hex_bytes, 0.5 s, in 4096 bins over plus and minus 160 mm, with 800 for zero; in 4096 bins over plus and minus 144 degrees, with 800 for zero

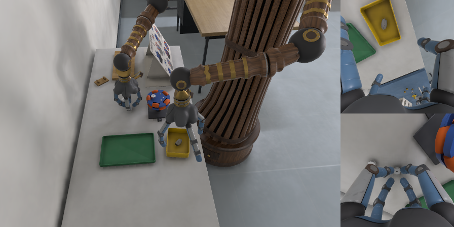R -211 945 905, 0 100 0, 8 0 -100, 31, tips 0 -25 179, 26 0 179, 0 25 179, -26 0 179. L 64 807 586, 6 99 -16, 92 1 40, 148, tips 0 84 179, 146 0 158, 0 -84 179, -146 0 157. Base. Camera 991, 1 75 66, 100 -2 0

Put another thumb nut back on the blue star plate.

80B7F5905800800800D778008008008008008008008008008008008008008008008008008003DD800800800800800800800800800800800800800800800
